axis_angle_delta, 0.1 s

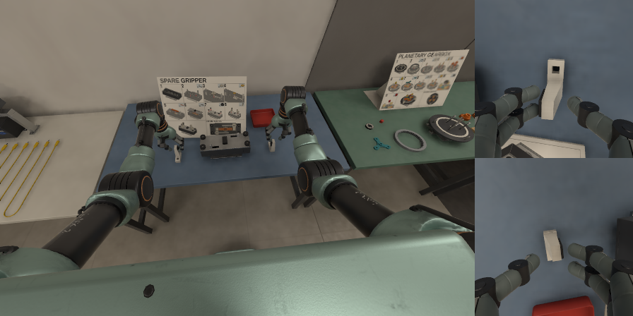R 628 -239 901, 1 8 -100, 7 99 8, 31, tips 0 -25 145, 12 24 146, -12 24 146. L 638 243 867, 1 -7 -100, 0 100 -7, 30, tips 0 24 145, 12 -24 146, -12 -23 146. Base. Camera 125 -7 1530, 54 -5 -84, -10 -100 0

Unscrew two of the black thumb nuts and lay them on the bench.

right position: 0.0 0.8 1.2; rotation: 0.01 0.08 -1.00 14.4; gripper: 3.1; thumb: 0.0 0.0 0.0; index: 0.0 0.0 0.0; middle: 0.0 0.0 0.0
left position: 0.0 0.0 2.3; rotation: -0.02 0.28 -0.96 0.5; gripper: 3.1; thumb: 0.0 0.0 0.0; index: 0.0 0.0 0.0; middle: 0.0 0.0 0.0
base: 0.0 0.0 0.0
